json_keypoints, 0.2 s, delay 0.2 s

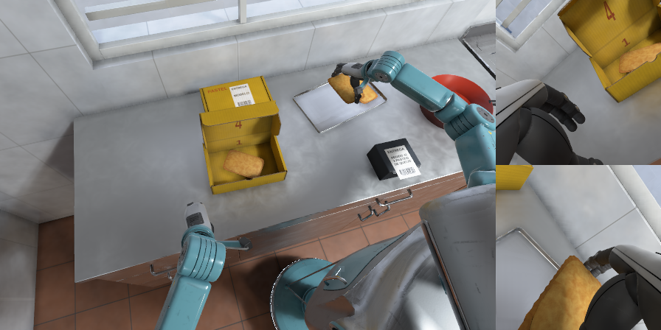R 586 -424 1012, -1 -11 -99, 99 -16 1, 96, tips 16 -22 117, 21 116 119, 4 116 120. L 434 271 1086, 0 0 -100, -98 21 0, 50, tips 15 -15 125, 21 -79 125, 5 -79 126. Base. Camera 238 288 1777, 35 -27 -89, -59 -81 1
{"right": {"points": [587.7, -410.6, 1131.1, 529.3, -414.1, 1011.4, 643.7, -433.1, 1012.3], "thumb": [16.0, -22.2, 117.2], "index": [21.2, 115.6, 118.8], "middle": [3.7, 115.5, 119.9]}, "left": {"points": [433.7, 271.8, 1206.0, 399.6, 278.9, 1086.0, 467.6, 264.1, 1086.0], "thumb": [14.5, -14.5, 124.7], "index": [21.4, -79.2, 125.3], "middle": [4.5, -79.0, 125.7]}, "base": [0.0, 0.0, 0.000]}

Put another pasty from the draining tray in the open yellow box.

{"right": {"points": [534.2, -313.5, 1136.9, 475.5, -322.6, 1017.6, 591.3, -329.2, 1017.5], "thumb": [14.0, -17.2, 119.2], "index": [20.9, 106.1, 122.6], "middle": [3.8, 111.2, 121.1]}, "left": {"points": [433.5, 271.8, 1206.1, 399.3, 279.0, 1086.1, 467.6, 264.2, 1086.1], "thumb": [14.6, -14.6, 124.2], "index": [21.4, -79.1, 125.3]}}
